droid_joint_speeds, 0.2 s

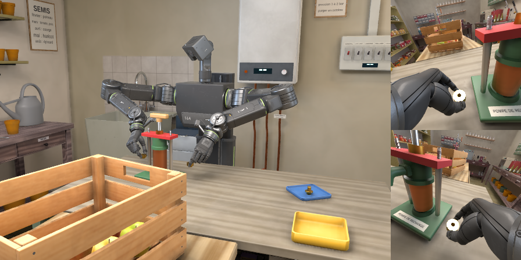R joints 103 48 -118 121 42 -41 111, 514 -81 910, 3 49 -87, 100 -4 1, 10, tips 13 23 104, 14 55 105, 5 38 53, -9 36 47, -18 35 42. L joints 108 56 -124 121 40 -43 117, 535 159 912, 15 -47 -87, -96 -28 -1, 11, tips 13 -22 104, 13 -54 106, 6 -38 54, -9 -36 48, -18 -35 43. Torso joints 661. Base. Camera 1690 733 1302, -88 -42 -20, -43 90 1

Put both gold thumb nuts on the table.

[-0.46, -0.08, 0.06, 0.02, -0.68, -0.34, 0.57, 1.00, 0.000, 0.000, 0.000, 0.000, 0.000, 0.000, 0.000, 0.000, 0.000, 0.000, 0.000, 0.000, 0.000, 0.000, 0.000, -0.36, 0.03, -0.04, -0.17, -0.45, 0.42, -0.02, 1.00, 0.000, -0.011, 0.000, 0.000, 0.010, -0.004, 0.000, 0.000, 0.000, 0.000, 0.000, 0.000, 0.000, 0.000, 0.000, -0.005, 0.000, 0.000, 0.00]
